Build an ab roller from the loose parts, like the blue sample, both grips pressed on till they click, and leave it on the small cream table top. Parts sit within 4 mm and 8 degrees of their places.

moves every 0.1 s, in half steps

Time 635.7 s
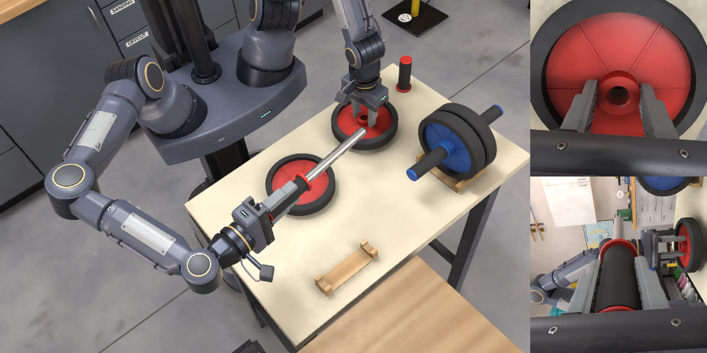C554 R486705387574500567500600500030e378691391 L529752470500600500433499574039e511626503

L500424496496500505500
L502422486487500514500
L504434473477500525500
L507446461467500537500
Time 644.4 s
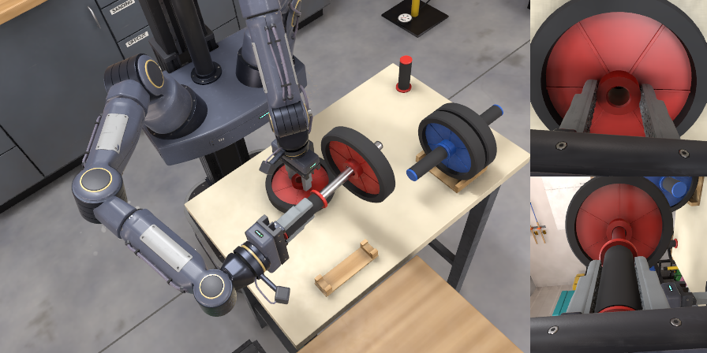C554 R492704377574500567500600500030e391694389 L485755427500600500433500574040e475634474

L501498503500500500490
L501498503500500500490
L501498503500500500490
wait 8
L500498504
hold
hold
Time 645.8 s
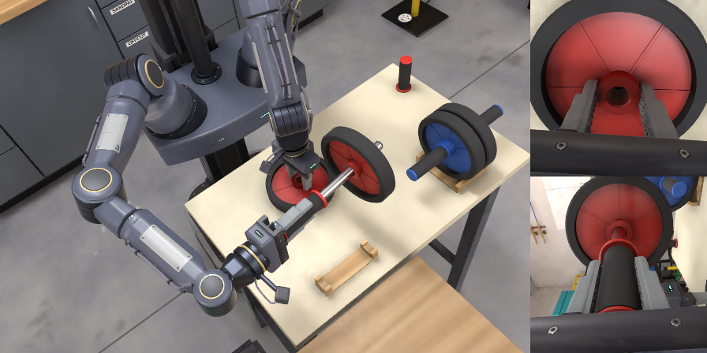C554 R492704377574500567500600500030e391694389 L485755427500600500433500574039e475634474

hold
L501488503
L501472503
L505444504497500501500
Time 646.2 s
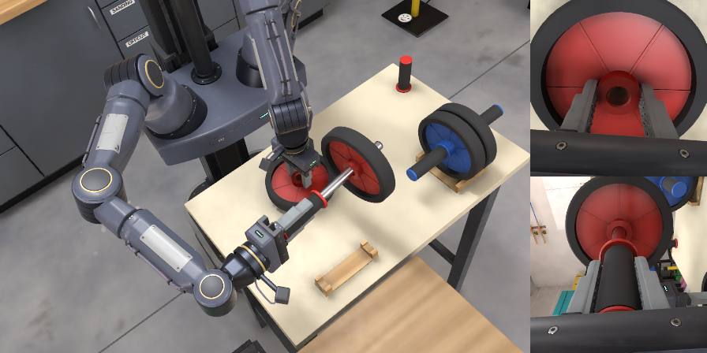C554 R493704377574500567500600500030e391694389 L485753427500600500432500574039e475633475

L512422508496500505500
L534422516487500514500
L561436526477500525500
L584448533468500536500
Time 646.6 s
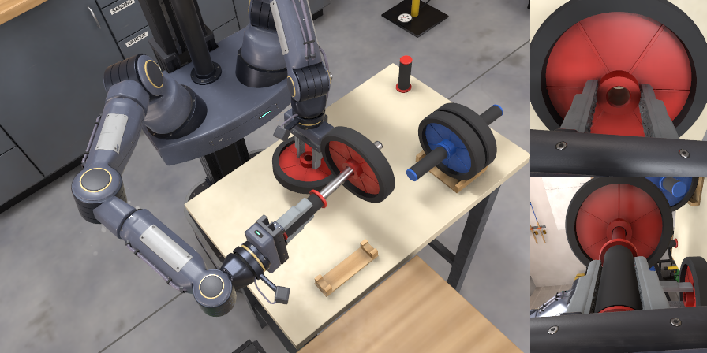C554 R492704377574500567500600500030e391694389 L494738431488599489433500574039e486625489

L593452537463500542500
L595454534461500546500e624504589
L588452528461500546500e596516567
L584450519458500547500e582524547
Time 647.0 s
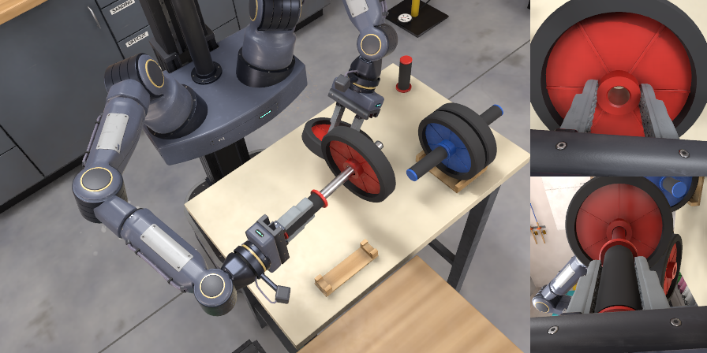C554 R493704377574500567500600500030e391694389 L511729436461585466433499574039e511624508

L581448516456500548500e576532527
L577444510453500549500
L567442503453500549500
R497496505 L560442495452500550500
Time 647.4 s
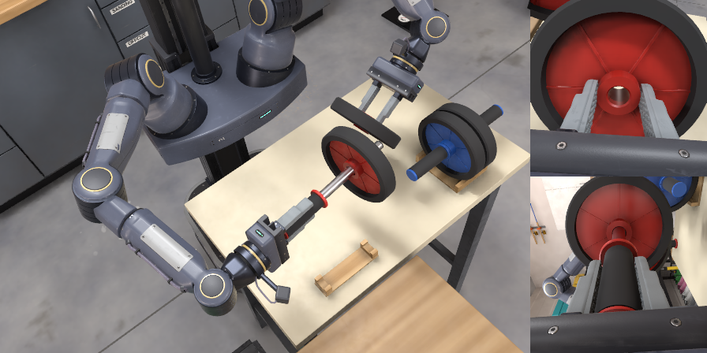C554 R493704377574500567500600500030e391694389 L528717438435548441433500574039e525631512

R493496510 L553442490454500551500
R486496520 L543446485458500547500
R478496534 L528452482463500540500
R471494544 L502464472473500529500
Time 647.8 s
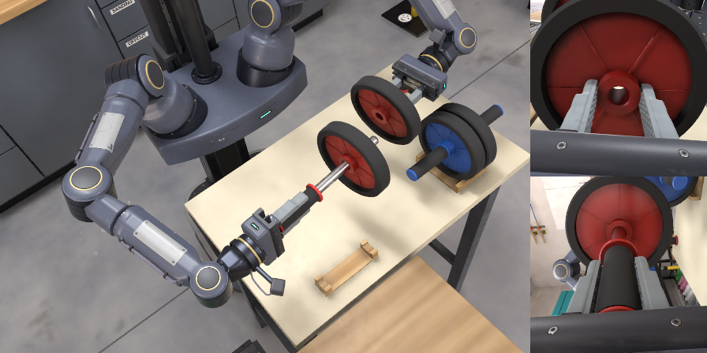C554 R490704382574500567500600500030e386693389 L537706435426507433433500574039e539643509

R471494544 L475478464485500517500
R476496533 L462488462494502508500
R484498521 L469496472
L481500484
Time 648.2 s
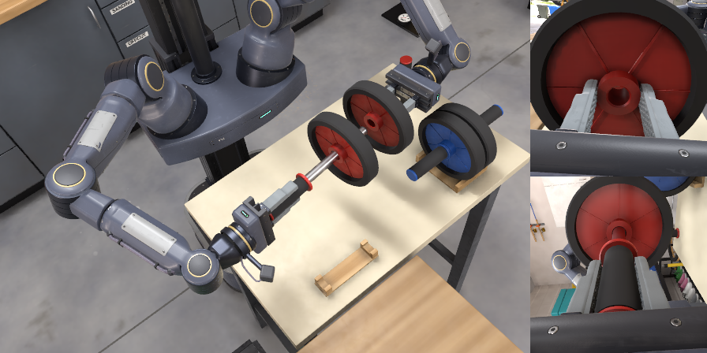C554 R486704387574500567500600500030e378690391 L531705428426500433433500574039e540645506

R497496505
hold
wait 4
R497496501 L497498501
hold
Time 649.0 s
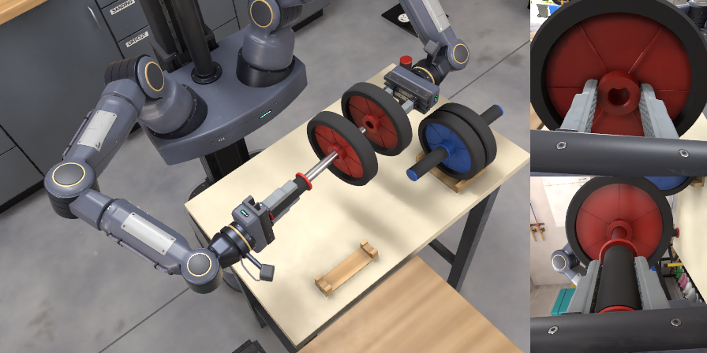C554 R486704387574500567500600500030e378690391 L530705427426501433433500574039e540645506

hold
hold
L491496496
L485496491
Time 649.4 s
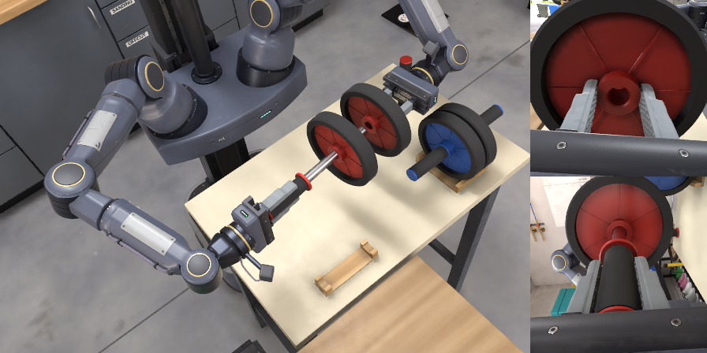C554 R486704387574500567500600500030e378690391 L529705427425501433433500575039e540645506

L480496486
L478494485497498501500
L475494482
L471496477500500500500
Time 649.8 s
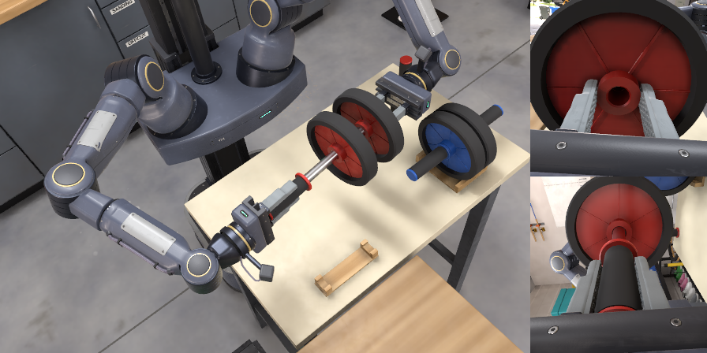C554 R486704387574500567500600500030e378690391 L525704423426500433433500574039e539645504

L461498466
L451498459
L447498457
L451498459
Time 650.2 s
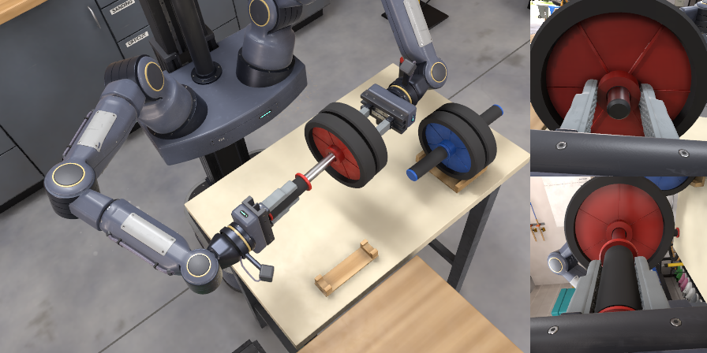C554 R486704387574500567500600500030e378690391 L515704414426500433433500574039e537644500

L463498470
L477498483500500500517
L487498494
hold
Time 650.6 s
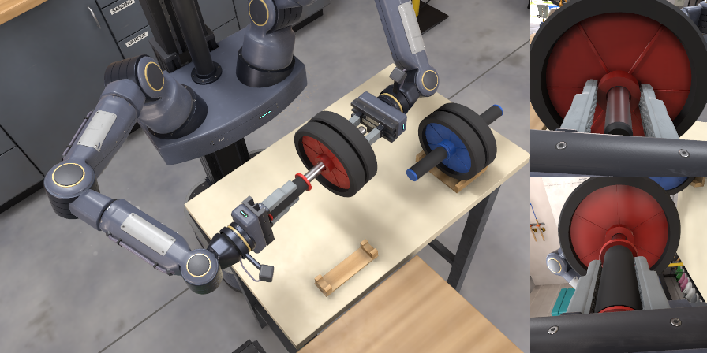C554 R486704387574500567500600500030e378690391 L511704410426501433433500574039e536645498

hold
hold
hold
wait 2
R499496502 L507498508
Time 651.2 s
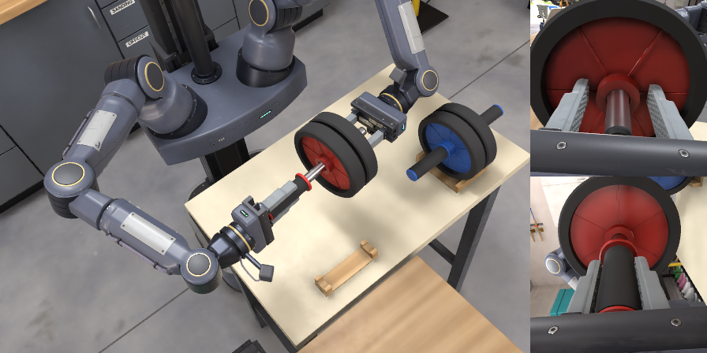C554 R486704387574501567499600500030e378690391 L511704410426500433433500574056e536645498

L517498517500500500497
L536498537e505498513
L556498555e508498521
L567500569502500496500
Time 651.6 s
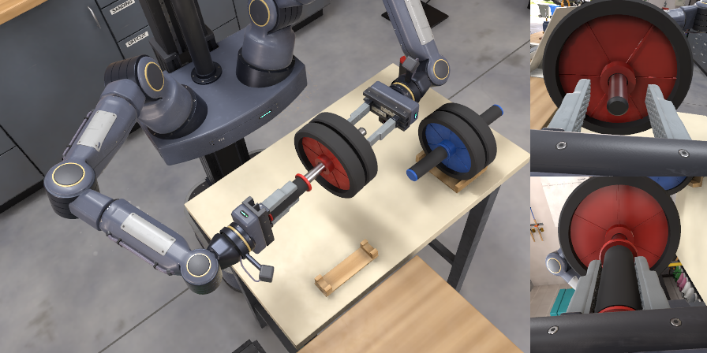C554 R486705387574501567499600500030e378690391 L518704417426501433433500574053e536644501

L563506574506500492500
L553516580517500482500
L544528589528500469500
L538534598537500460500
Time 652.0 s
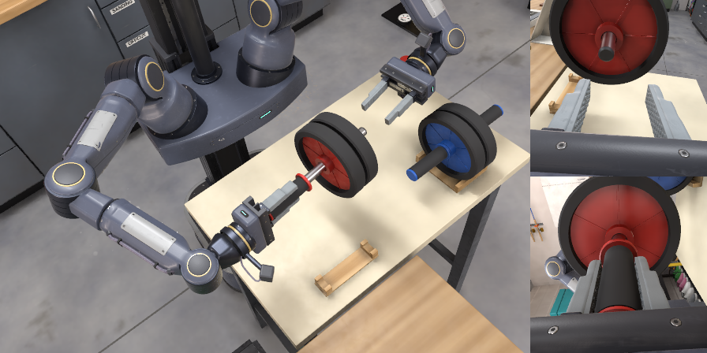C554 R486705387574501567499600500030e378690391 L531709435428522434432500574053e535639509

L539538605542502453500
L542540608544502452500
L545540612545500451500
L546540614544500450500
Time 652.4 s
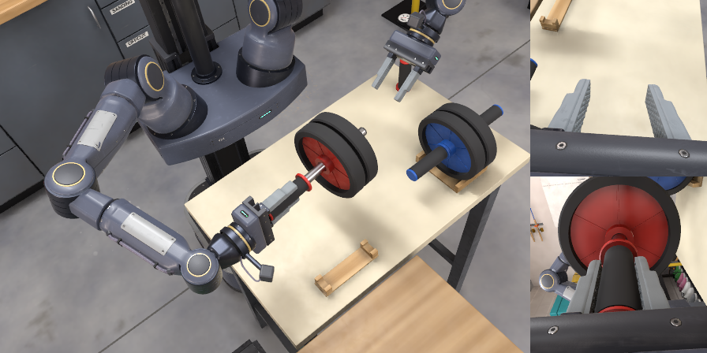C554 R486705387574501567499600500030e378690391 L540717458443563447432500574053e525629519

L545538616543502452500
L546536614544502452500
L549534616545500451500
L549532616545500451500
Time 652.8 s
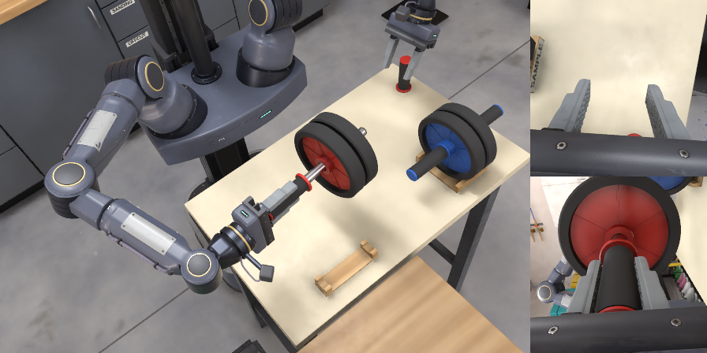C554 R486705387574501567499600500030e378690391 L550724481469591471432500574053e515624528

L547530613543502452500
L545526603540502457500
L537520586533500463500
L526512558524500473500
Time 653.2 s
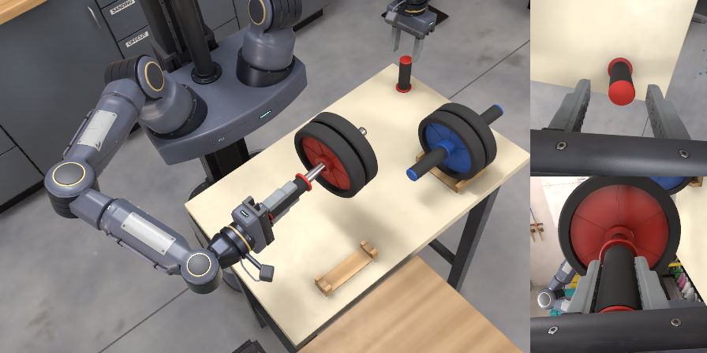C554 R486705387574501567499600500030e378690391 L558729501496600496432500574053e509621534

L514506531514502484500
L506502511
hold
hold
L497508501
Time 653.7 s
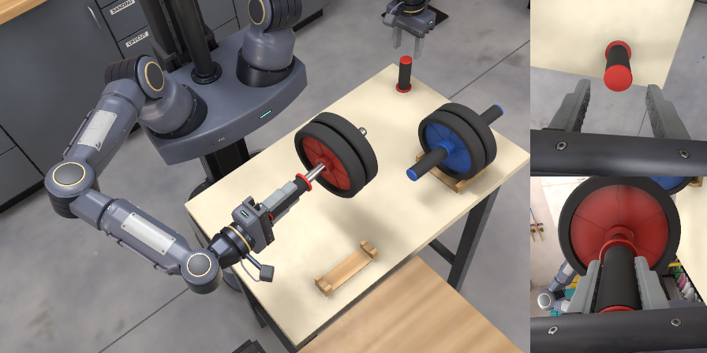C554 R486705387574501567499600500030e378690391 L559730503500600500433500574053e508621535

L497520501
L497538501
L498554499
L498570499
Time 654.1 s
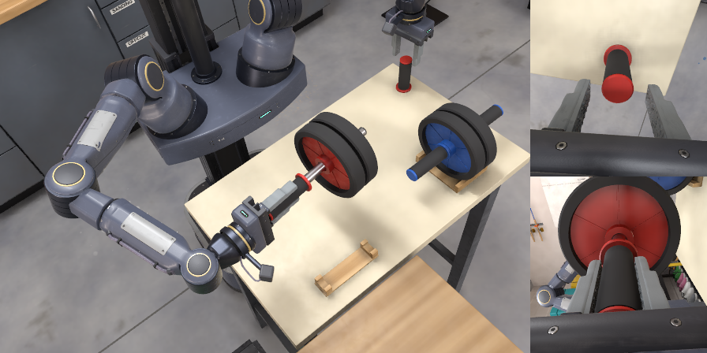C554 R486705387574501567499600500030e378690391 L559737503500600500433500574053e512622530

L499576502
L499566502
L499550502
L496538503
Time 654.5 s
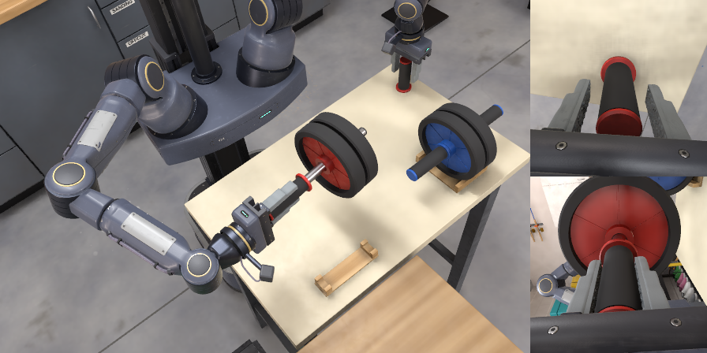C554 R486705387574501567499600500030e378690391 L559751503500600500433500574053e520627521

L498526504
L499512502
hold
hold
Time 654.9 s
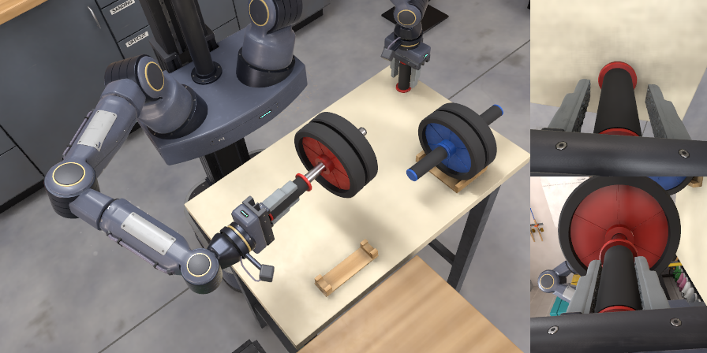C554 R486705387574501567499600500030e378690391 L559755503500600500433500574053e523628519

L499498502500500500460
L499498502500500500460
L499498502500500500460
L497498501500500500460
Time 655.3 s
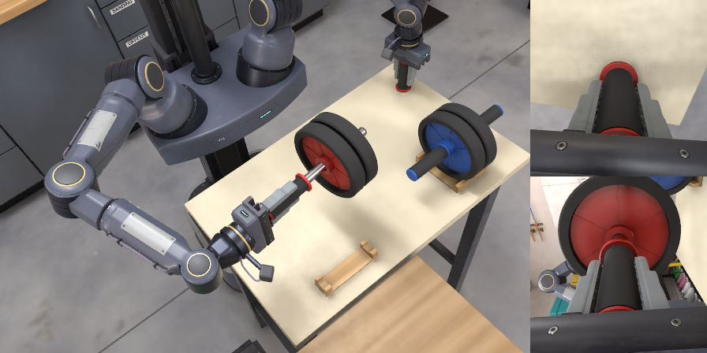C554 R486705387574501567499600500030e378690391 L559755503500600500433500574031e523628519

L497498501500500500469
hold
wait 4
L499488502
L500474500
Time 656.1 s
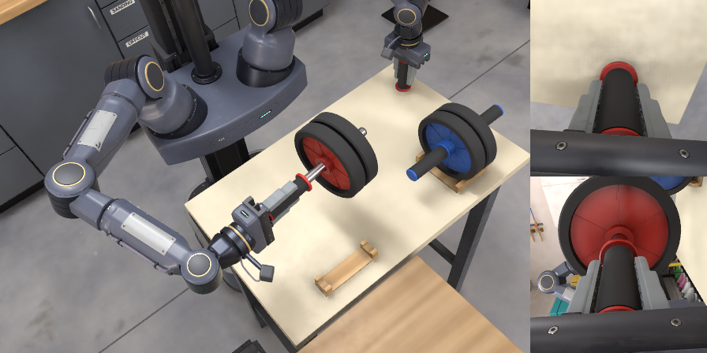C554 R486705387574501567499600500030e378690391 L559754503500600500433499574030e522628519

L499446497497500501500
L495426491496500505500
L488422474487500514500
L482434449477498525500
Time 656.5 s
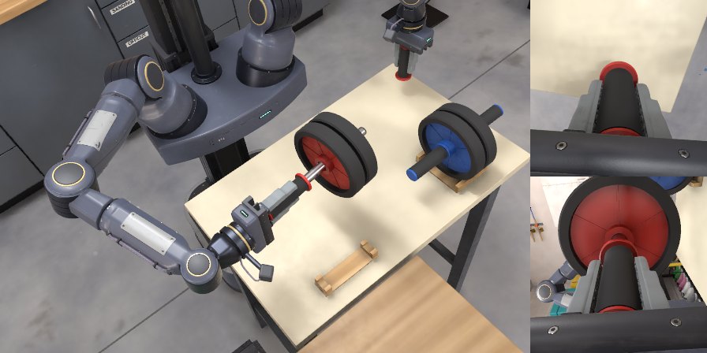C554 R486705387574501567499600500030e378690391 L558739499494600494433500574030e515624527

L473448425467500537500
L466452407459500545500
L465452400455500549500
L465450395454500551500
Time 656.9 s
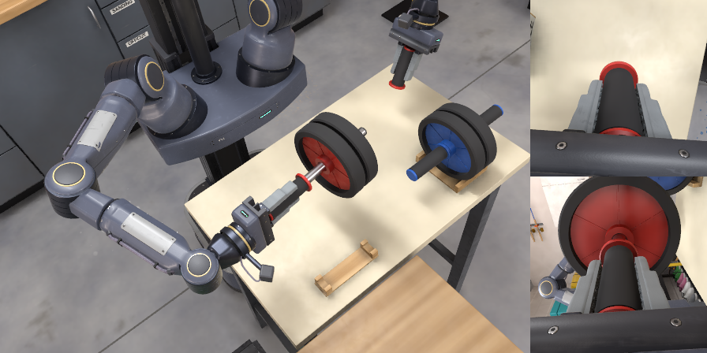C554 R486705387574501567499600500030e378690391 L551729480464587468433500574030e519625526

L465448395452500550500
L464448397452500550500
L467446401454500551500
L469444401454500551500
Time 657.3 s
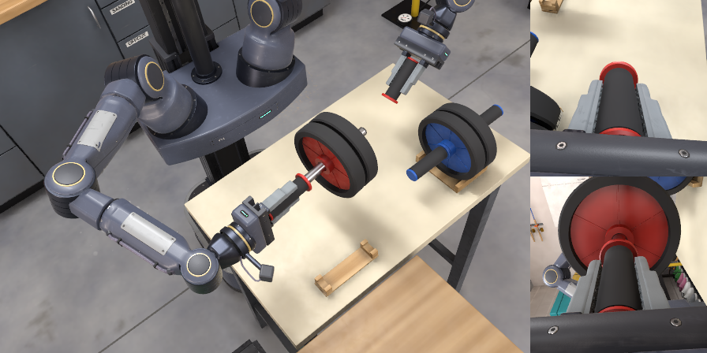C554 R486705387574501567499600500030e378690391 L545718459438555445433500575030e529632520

L471444402454500551500
L472444405454498551500
L474448415458498547500
L472454423463498540500
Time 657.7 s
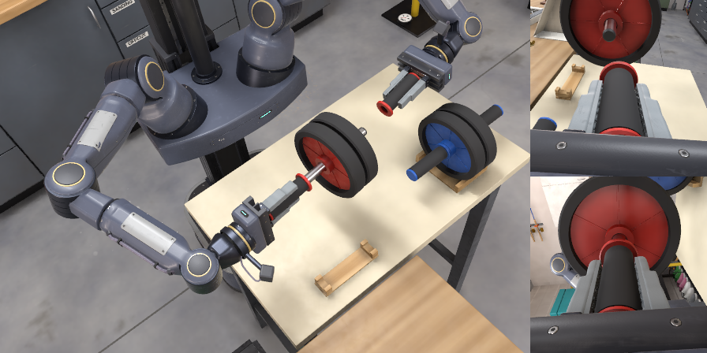C554 R486705387574501567499600500030e378690391 L540707440426513434433500575030e539642513

L466470435476500527500
L456484444487500514500
L459492461496498505500
L470496475
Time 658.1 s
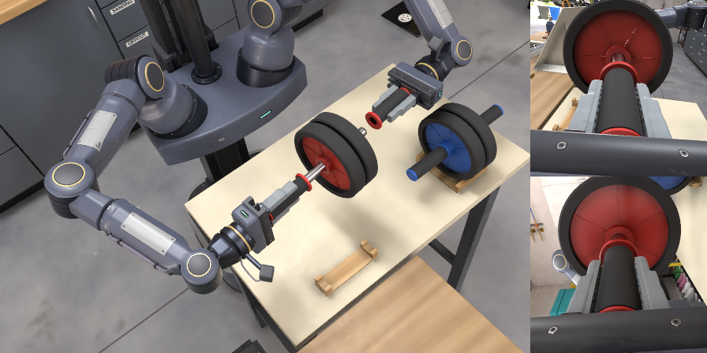C554 R486705387574501567499600500030e378690391 L533704430426500433433500574030e541646509

L485498491500500500500
hold
hold
hold
L492500494
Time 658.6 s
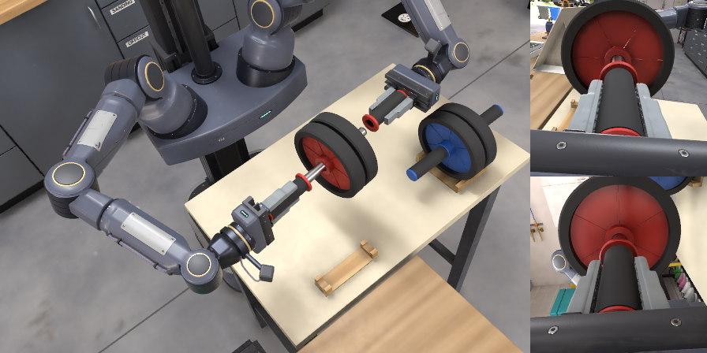C554 R486705387574501567499600500030e378690391 L531704428426500433433500574030e541646508

L483502485
L476504480499500502500
L476502480
L470502475
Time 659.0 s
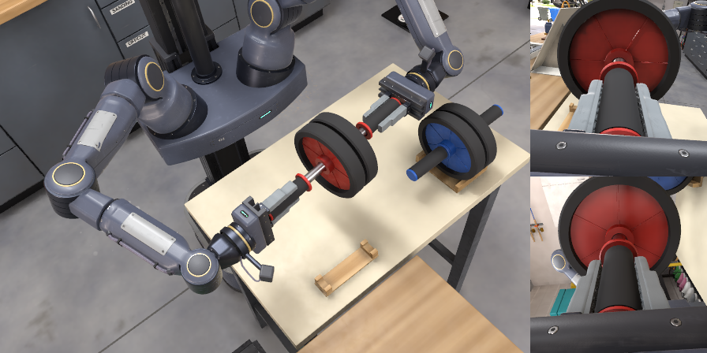C554 R486705387574501567499600500030e378690391 L527705424426499433433500574030e541647506

L462498469
L447498457
L438498449
L440498450
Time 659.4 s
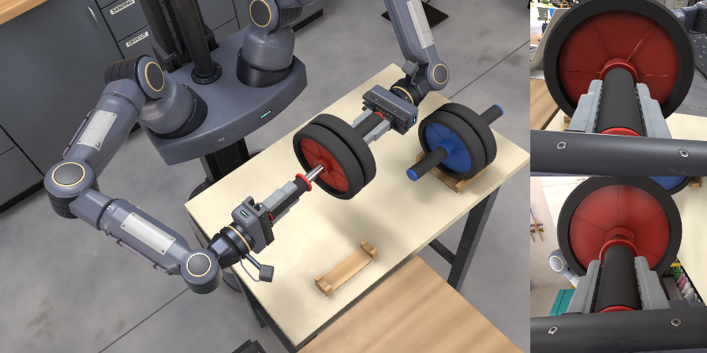C554 R486705387574501567499600500030e378690391 L516705414426499433433500574030e539646502

L446498455
L457498464
L466498473e490502475
L474498481
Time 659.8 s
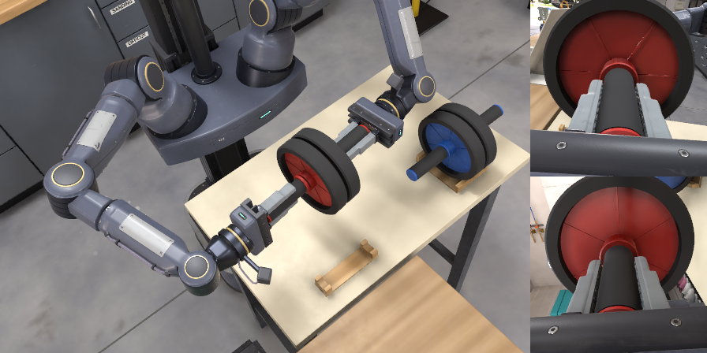C554 R485705386574501567499600500030e378690391 L509705407426499433433499574030e537647497

L474496481
L476496484
hold
L485496495
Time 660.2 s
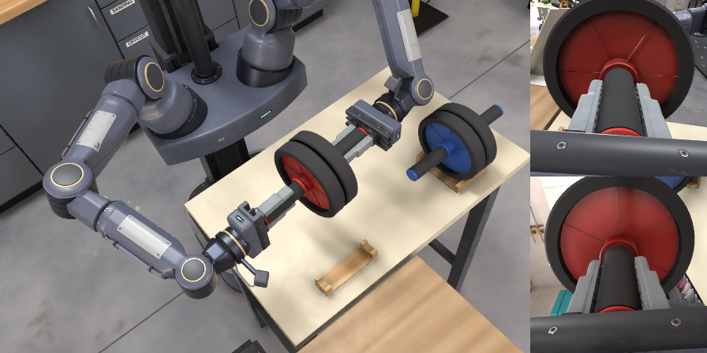C554 R484705385574501567499600500030e377690391 L508705406426499433433499574030e537647496

L491496500
L502496510
L512498517
L514498518
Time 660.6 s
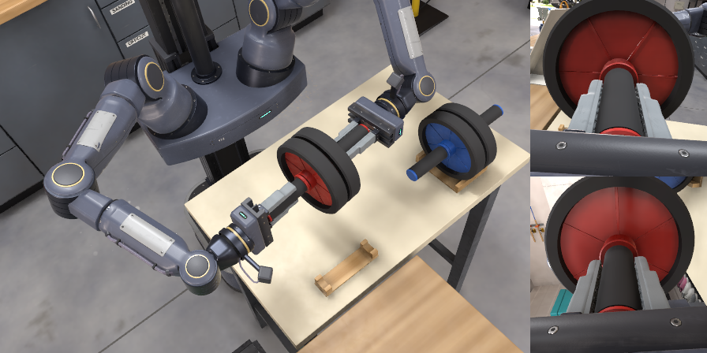C554 R486705387574501567499600500030e378690391 L509705408426499433433499574030e537646497

L511498514
hold
L506500507
hold
hold
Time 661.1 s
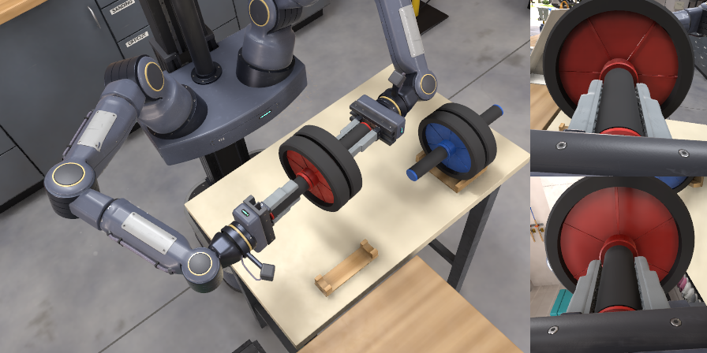C554 R486705388574501567499600500030e378690391 L510705409426499433433500574030e537646498

R490498502 L497504505
R483506508 L489510510
R469522523e469518505 L473526525
R455536539e454522509 L459542540
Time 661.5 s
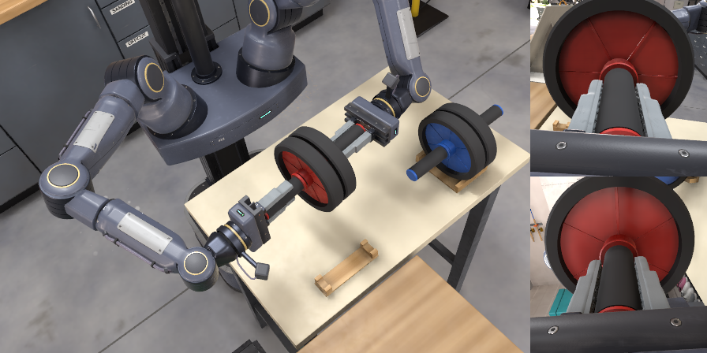C554 R482708391574501567499600500030e375691391 L506709412426499433433500574030e537647498

R442552552e438528515 L444556553
R436558556e433528519 L440562558
R443554551e442532519 L445558551
R452552541e455532516 L455556543
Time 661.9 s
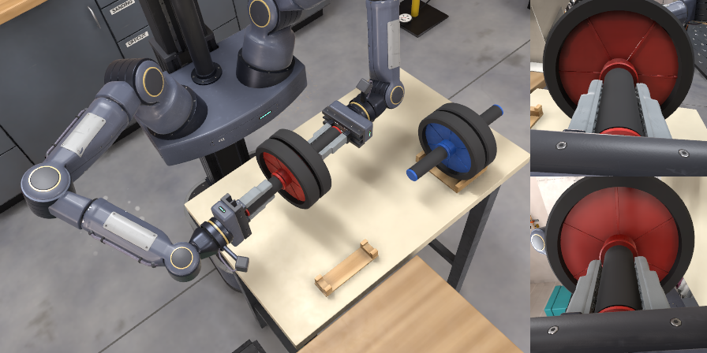C554 R471721401574501567499600500030e362695395 L495721422426499433433500574030e540651497

R470552526e477536507 L473556529
R485560513 L488564516
R496570505e511556496 L498574508
R499568502e510552498 L501572503
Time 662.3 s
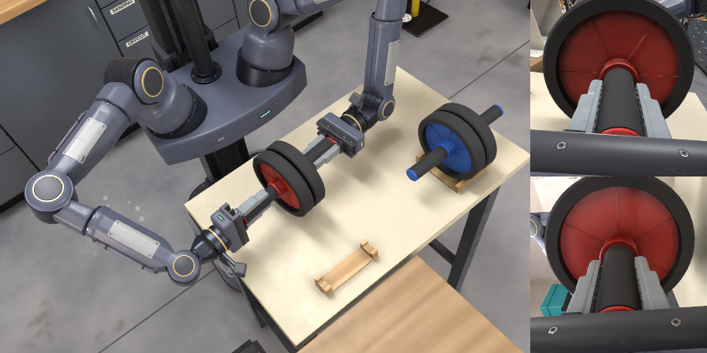C554 R468734403574500567500600500030e360702396 L492735425426499433433500574030e545661492

R499550502e506544501 L501554503
R498528504e507528499 L500532504
R499508502e504516500 L500512504
R499500502e502514501
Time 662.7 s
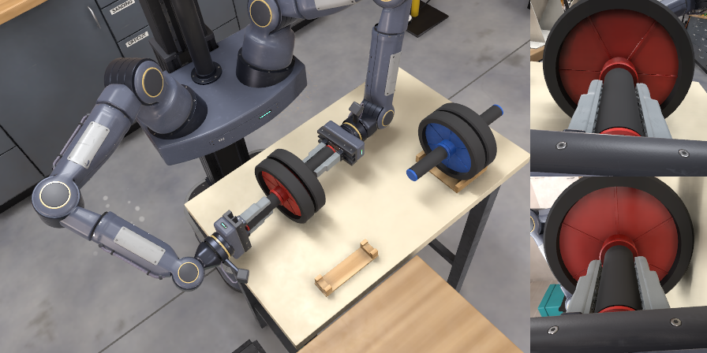C554 R468740403574500567500600500030e361707396 L492740425426499433433500574030e547667489

Re502512501
hold
L499498502500500500500
hold
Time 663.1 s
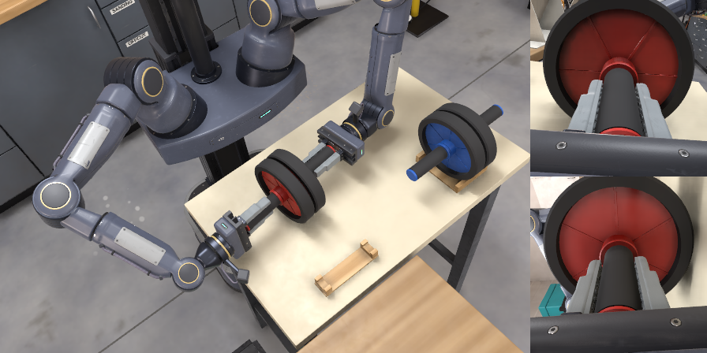C554 R468740403574500567500600500030e361708396 L492740425426500433433500574030e547667489

hold
hold
L499498502500500500500
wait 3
R499498502501500498524 L499498502500500500524
R499498502498500499500
hold
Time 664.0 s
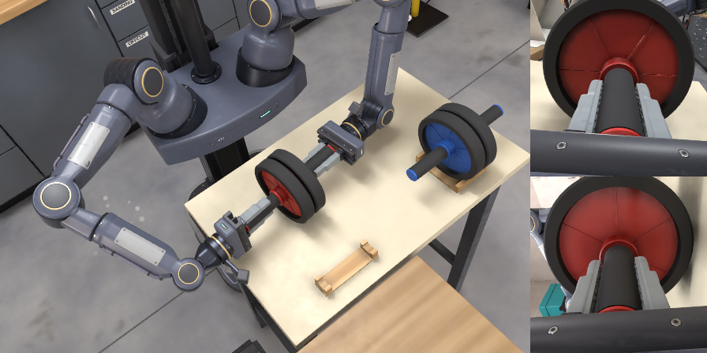C554 R468740403574500567500600500030e361708396 L492740425426500433433500574031e547667489

hold
hold
hold
hold
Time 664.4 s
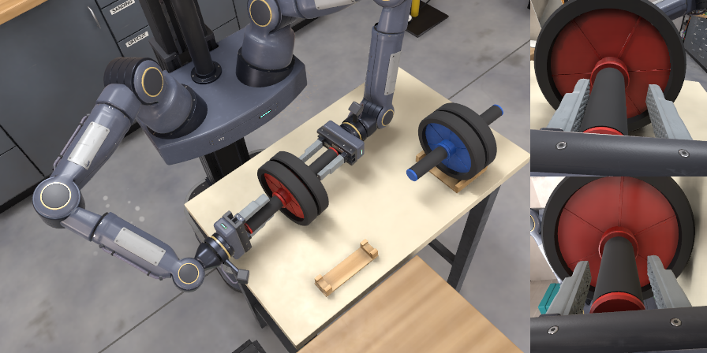C554 R468740403574500567500600500054e361708396 L492740425426500433433499574054e547667489

R496500498 L504502506
R492498494 L510504511497500501500
R475498482 L525504523
R457498464 L543500540
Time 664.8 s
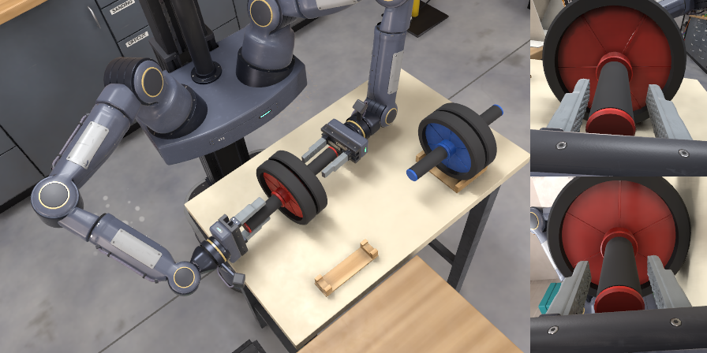C554 R466740401574500567500600500054e360708396 L494741427426499433433500574054e548668490

R442500449 L559498554
R434498443 L566500562
R439490447 L561492558500502500500
R450478456 L550480548
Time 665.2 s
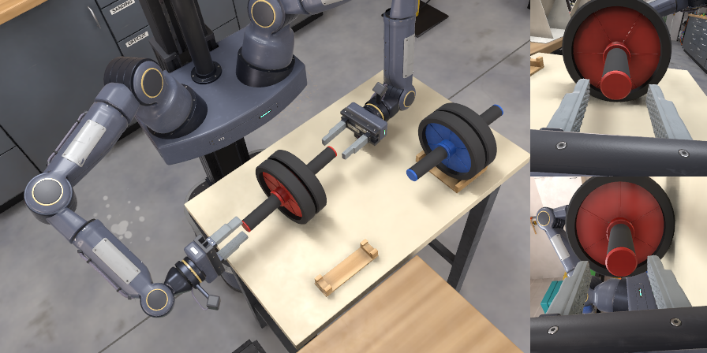C554 R452739389574500567500600500054e357706397 L508740440426499433433500574054e551666499

R462458469 L537458535
R468434474 L529434527
R472418476 L527420526
R476422480e491466505 L524422524
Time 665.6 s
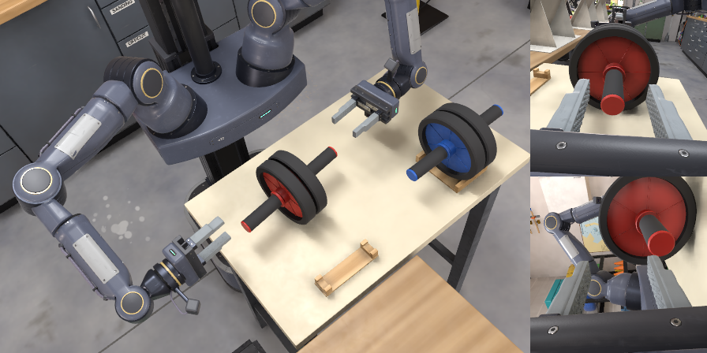C554 R446726383574500567500600500054e354698398 L514727445426499433433500574054e548655507

R483440485 L517440519
R488462492 L510462511
R495482497 L504482506
hold
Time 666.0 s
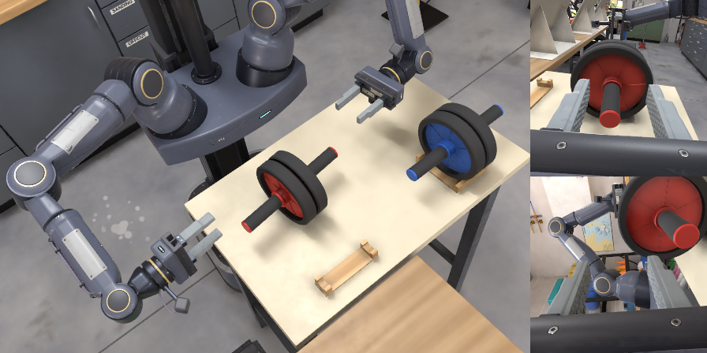C554 R444719381574500567500600500054e353694399 L517720447426499433433500574054e544648511

hold
hold
hold
hold
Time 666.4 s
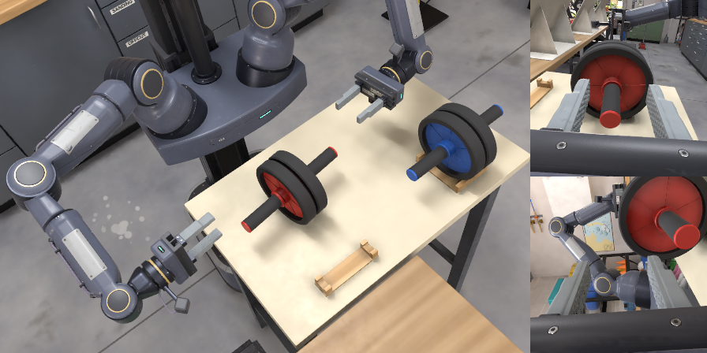C554 R444719381574500567500600500054e353694399 L517720447426499433433500574054e544648511

hold
R501500503
hold
hold
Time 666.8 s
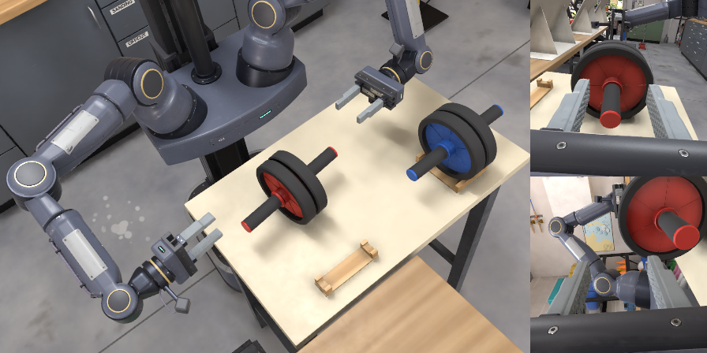C554 R444719381574500567500600500054e353695399 L517720447426499433433500574054e544648511

hold
hold
